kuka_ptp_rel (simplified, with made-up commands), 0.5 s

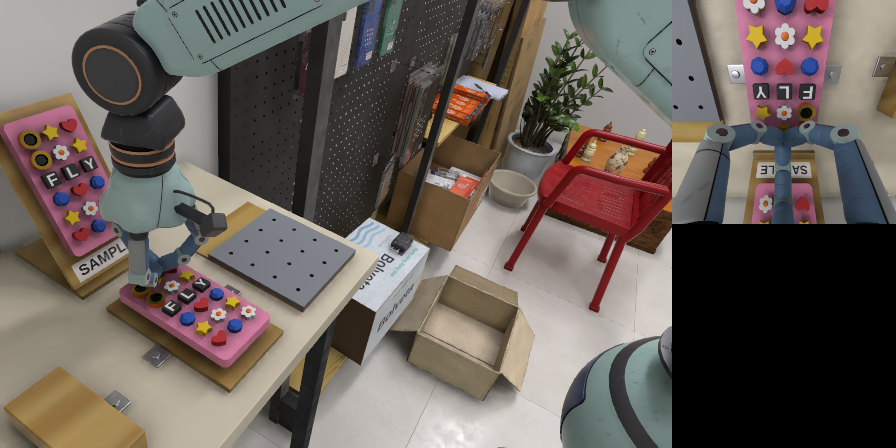R joints -38 48 70 -5 57 -37, 478 385 51, -1 0 -100, 22 98 0, 1, tips 0 -9 131, 7 4 130, -7 3 130. Torso joints 277. Base. Camera 71 549 464, 52 -60 -60, -67 -73 15

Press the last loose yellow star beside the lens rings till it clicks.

PTP_REL {A1 0.06, A2 0.34, A3 0.09, A4 -0.02, A5 -0.43, A6 -0.02}
GRIP(4.2)
SET_thumb({thumb_x 0.0, thumb_y -4.5, thumb_z 4.4})
SET_index({index_x 8.7, index_y 5.0, index_z 6.5})
SET_middle({middle_x -7.4, middle_y 4.5, middle_z 6.3})
